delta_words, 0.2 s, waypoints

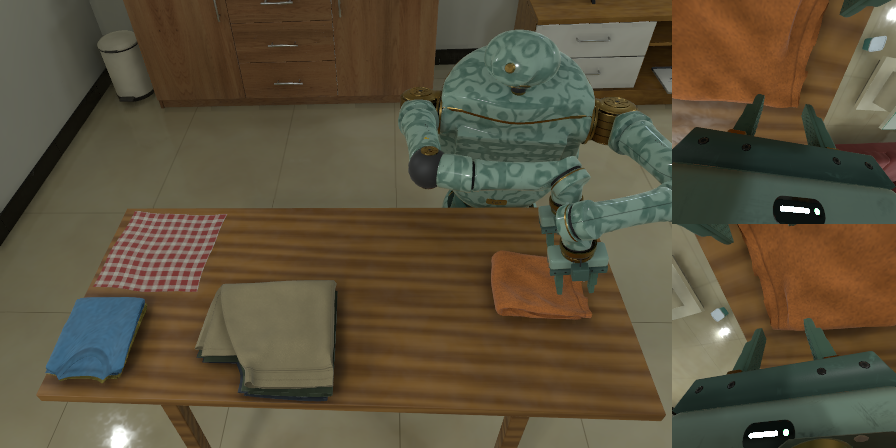R 476 981 869, 18 98 -10, -97 19 11, 54. L 463 983 756, 19 98 -1, 97 -19 -13, 54. Base. Camera 1827, -5 70 71, 100 7 0

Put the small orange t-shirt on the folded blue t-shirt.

R left 47 up 1 away 7 tipright 1 L left 48 up 2 away 6 tipright 2 B500500500
